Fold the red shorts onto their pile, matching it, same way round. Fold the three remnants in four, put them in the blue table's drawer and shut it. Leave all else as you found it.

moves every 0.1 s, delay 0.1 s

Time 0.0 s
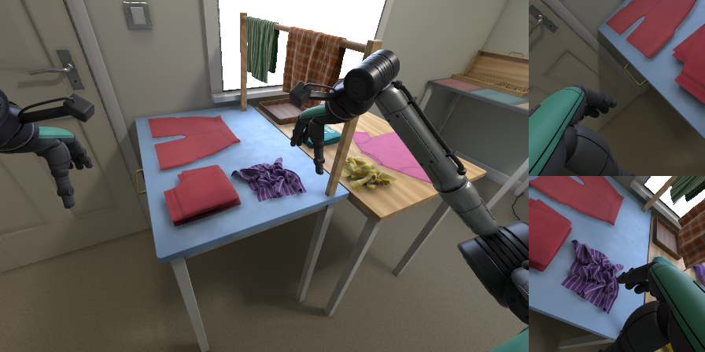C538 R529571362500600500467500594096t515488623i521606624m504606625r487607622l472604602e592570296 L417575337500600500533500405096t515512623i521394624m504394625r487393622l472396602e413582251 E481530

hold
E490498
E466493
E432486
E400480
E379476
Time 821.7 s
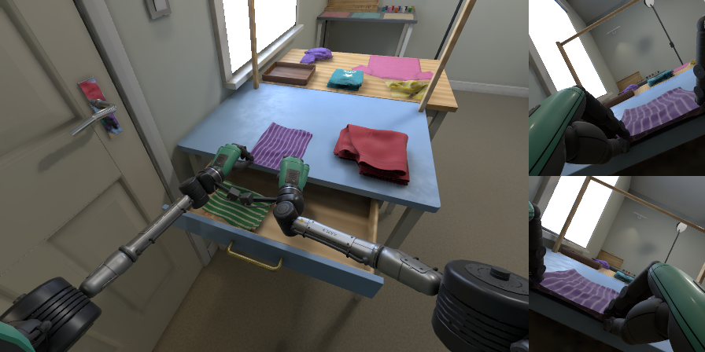C544 R513621381498565576524426563000t514536626i521549625m504549627r487547621l472549610e563578271 L486620391547565560479574436000t515461626i522449626m504450626r487450622l472451609e421594274 E514536

Rt503524490i498488495m501492496 Lt502476490i498514494m500506496
Rt503526490i498487494
Rt503525490
Rm501493496
hold
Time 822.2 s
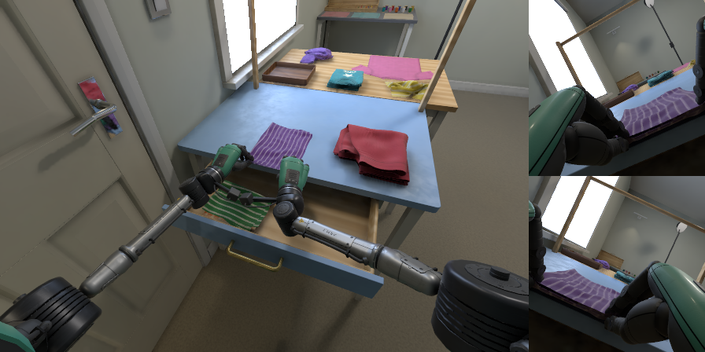C544 R513621381498565576524427563000t514538625i520550625m504548626r487547621l472549610e563578271 L486620391547565560479574436000t515459625i521449626m503451625r487453621l472451609e421594274 E514536

R500499500
R500496499 L499496499
R499491497 L499491497
R499489496 L499489496
R499488496 L498488496
R498485495 L498485495
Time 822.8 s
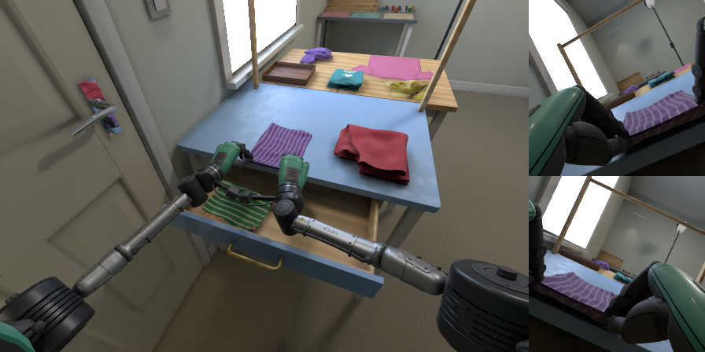C544 R512618380498565576524427563000t514538625i520550625m504548626r487547621l472549610e564577271 L485618391547565560479574436000t515459625i521449626m503451625r487453621l472451609e419593273 E514536

R498482493e511494501 L497482493
R497480491e512494502 L497480491
R497479490e511495501 L497479491
R497480491 L497480491
R497480492 L497479492
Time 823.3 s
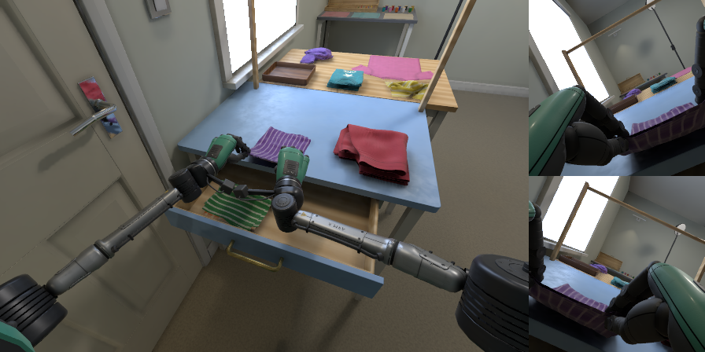C544 R511608376498565576524427563000t514538625i520550625m504548626r487547621l472549610e570575271 L484608387547565560479574436000t515459625i521449626m503451625r487453621l472451609e410588273 E514536

R498487494 L498487494
hold
R500499500 L500499500
hold
hold
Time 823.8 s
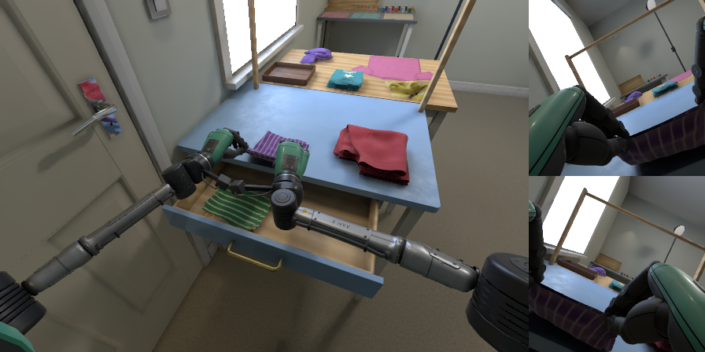C544 R510603374498565576524427563000t514538625i520550625m504548626r487547621l472549610e572574271 L483603384547565560479574436000t515459625i521449626m503451625r487453621l472451609e406585272 E514536

hold
hold
R500499499
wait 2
R499483497 L498482496
R497466493e510490504 L497465493e477473507
R497458491e511486505 L497458491
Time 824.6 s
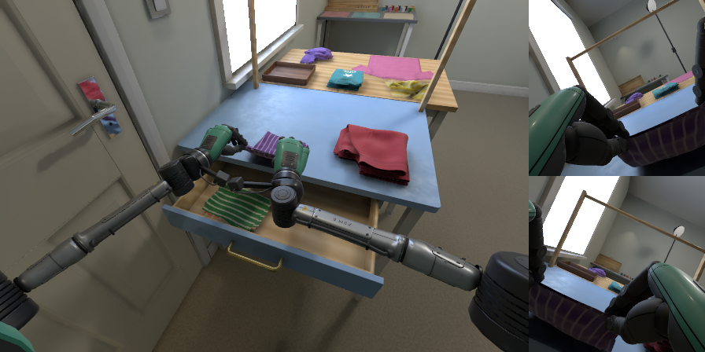C544 R510597373498565576525426563000t514538625i520550625m504548626r487547621l472549610e573574271 L483597383547565560479574436000t515459625i521449626m503451625r487453621l472451609e404583272 E514536

R497460490e509488504 L497460490
R497461488501500500500e507490503 L497461487501501500500
R496463484503500500500e506491502 L496463485502500499500
R496463482504501499500e505492503 L496463483503500498500
R497466482503501499500e505492503 L497465482503500498500
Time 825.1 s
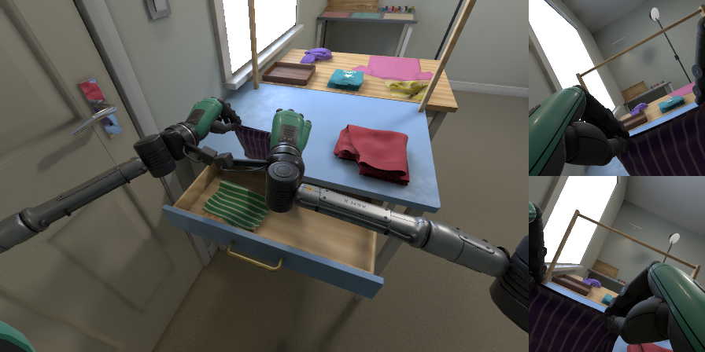C544 R508578367498563577524425562000t514538625i520550625m504548626r487547621l472549610e578568273 L481578378547564561479575437000t515459625i521449626m503451625r487453621l472451609e392568274 E514536

R502479482 L502478481
R507491481 L508492481500500501500
R510498480499500500500 L511499480499500501500
R511500480498500500500 L511500480
R515504478 L514503478498501501500
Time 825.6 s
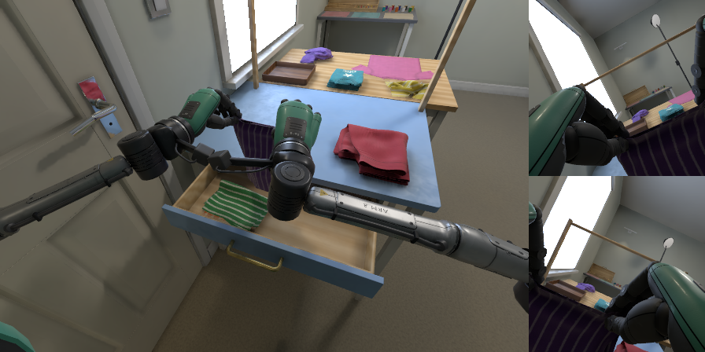C544 R510568356499562579524424560000t514538625i520550625m504548626r487547621l472549610e583566272 L483568366547562562480576438000t515459625i521449626m503451625r487453621l472451609e388563271 E514536

R519507477498500501500e524502485 L519507477
R522509476498499501500e525500483 L522509477498500501500
R521510477498499500500 L521510477498500501500
R518511479498500500500 L517510478498501501500
R514511481498500500500 L513511480
